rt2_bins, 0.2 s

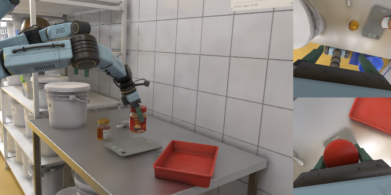R 620 -259 150, 36 -13 -92, -33 -94 0, 76. L 458 -1 325, 0 0 -100, 0 -100 0, 110. Camera -82 -1259 466, 59 79 -18, 81 -59 4

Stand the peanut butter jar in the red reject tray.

0 128 110 133 129 128 125 102 128 128 128 128 128 128 0
